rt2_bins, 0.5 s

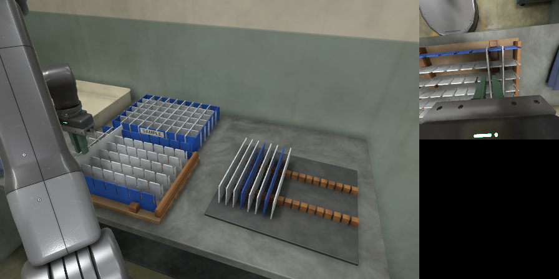R 437 364 126, 0 0 -100, 0 100 0, 13. Base. Camera -76 -238 630, 78 29 -56, 35 -94 0

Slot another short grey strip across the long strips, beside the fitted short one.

0 128 128 107 128 128 128 226 128 128 128
